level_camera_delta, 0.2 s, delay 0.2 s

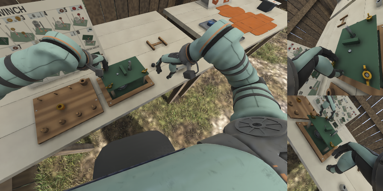R 102 314 269, 1 100 -2, -72 2 69, 32, tips 13 17 104, 20 62 105, 6 62 105. L -165 345 291, 0 100 0, -15 0 -99, 34, tips 13 -17 105, 20 -62 105, 5 -65 106. Base. Camera 455, 4 89 46, 100 -5 0

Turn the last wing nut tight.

R500500499500500500499t500500499i500499500m500500500 L485490487499500500498t500499500i500500500m501505498
